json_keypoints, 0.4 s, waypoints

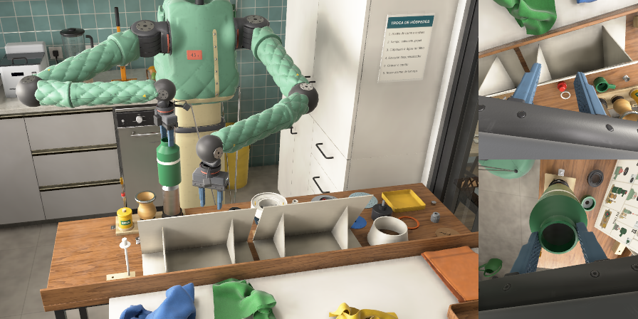R 499 -215 1187, -1 0 -100, 94 34 -1, 51. L 899 -115 1133, 1 0 -100, -50 -87 0, 48. Base. Camera 2303 -352 2081, -85 20 -48, 23 97 1
{"right": {"points": [500.1, -215.1, 1307.3, 465.9, -227.2, 1187.5, 532.6, -203.0, 1187.0]}, "left": {"points": [898.0, -114.6, 1253.3, 881.5, -144.2, 1133.2, 915.7, -85.0, 1133.5]}, "base": [0.0, 0.0, 0.000]}

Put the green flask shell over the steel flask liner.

{"right": {"points": [500.2, -215.5, 1202.9, 471.1, -225.7, 1083.1, 527.4, -205.3, 1082.6]}, "left": {"points": [898.1, -114.6, 1253.4, 881.7, -144.1, 1133.3, 915.9, -84.9, 1133.5]}, "base": [0.0, -0.1, -0.001]}
